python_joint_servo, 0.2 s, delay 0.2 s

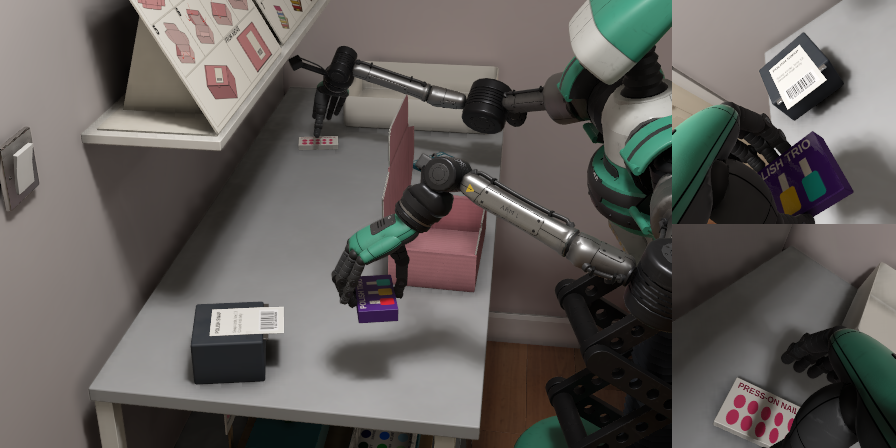R joints 69 43 -19 54 4 -85 79, 642 -619 860, 24 -6 -97, -2 -100 5, 87, tips 15 -4 125, 21 98 125, 4 98 125, -13 99 122, -28 97 106. L joints 89 73 -61 112 68 -75 39, 562 307 947, 1 0 -100, -100 -1 -1, 54, tips 15 -8 124, 21 -77 125, 4 -77 125, -13 -77 122, -28 -90 109. Torso joints 162. Base. Camera 631 1572 1706, -1 -89 -45, -100 2 -2
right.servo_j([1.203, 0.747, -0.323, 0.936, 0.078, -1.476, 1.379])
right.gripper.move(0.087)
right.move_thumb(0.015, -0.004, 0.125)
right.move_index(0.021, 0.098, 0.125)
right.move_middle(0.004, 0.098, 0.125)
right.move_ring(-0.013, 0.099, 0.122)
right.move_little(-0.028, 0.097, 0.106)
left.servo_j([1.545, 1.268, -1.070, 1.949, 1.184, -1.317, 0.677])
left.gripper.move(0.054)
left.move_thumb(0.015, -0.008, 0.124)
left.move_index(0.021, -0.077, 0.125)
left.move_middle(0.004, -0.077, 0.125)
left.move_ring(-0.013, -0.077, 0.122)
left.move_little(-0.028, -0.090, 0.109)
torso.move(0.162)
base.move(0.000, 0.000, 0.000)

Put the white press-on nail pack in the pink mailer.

right.servo_j([1.145, 0.735, -0.316, 0.919, 0.080, -1.408, 1.396])
right.gripper.move(0.073)
right.move_thumb(0.015, 0.003, 0.125)
right.move_index(0.021, 0.089, 0.125)
right.move_middle(0.004, 0.089, 0.125)
right.move_ring(-0.013, 0.091, 0.122)
right.move_little(-0.028, 0.088, 0.109)
left.gripper.move(0.039)
left.move_thumb(0.016, -0.024, 0.123)
left.move_index(0.021, -0.069, 0.124)
left.move_middle(0.004, -0.072, 0.124)
left.move_ring(-0.013, -0.075, 0.121)
left.move_little(-0.027, -0.090, 0.109)
